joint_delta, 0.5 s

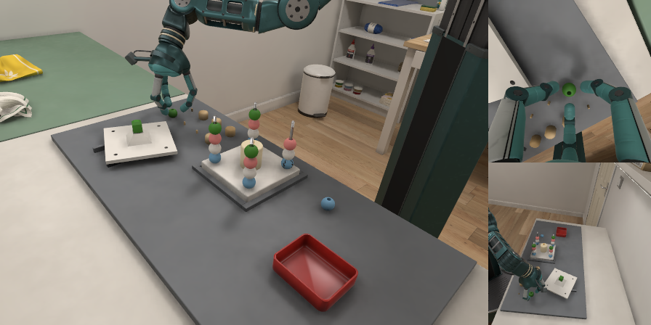R joints 5 36 57 37 -78 110, 607 16 47, 0 0 -100, -48 -88 0, 39, tips 0 -27 152, 24 14 152, -24 14 152. Torso joints 717. Base. Camera 425 835 429, -1 -83 -56, -100 -2 5

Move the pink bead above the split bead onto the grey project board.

R450416808474345670499t500500500i500500500m501500500 B500500500
